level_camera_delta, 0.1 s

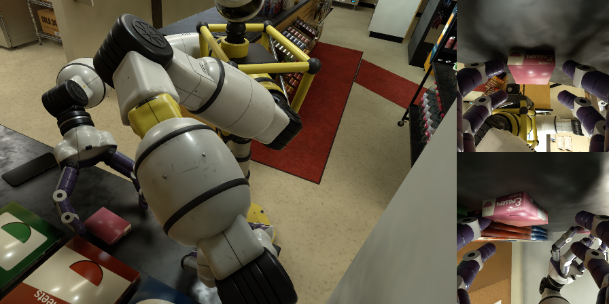R -241 617 492, 49 55 -68, 81 0 59, 140, tips 29 -83 235, 29 83 235, -29 83 235, -29 -82 235. L 48 626 433, -7 70 71, -100 0 -10, 95, tips 29 61 235, 29 -59 235, -29 -59 235, -29 59 235. Camera 671, 6 62 78, 100 -9 0

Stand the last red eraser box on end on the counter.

R500505500500500500501t500499500i500500500m500500500r500500500 L500505500500500500505t500502500i500497500m500497500r500503500
